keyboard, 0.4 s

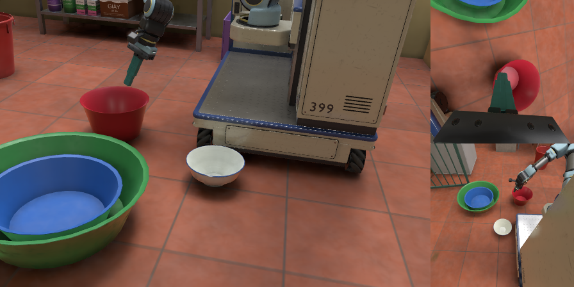R -250 471 1209, -40 91 -7, -81 -32 49, 0. Camera 724, 3 49 87, 100 -6 0

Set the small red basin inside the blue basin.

> d7 f32 w14 e3 z40
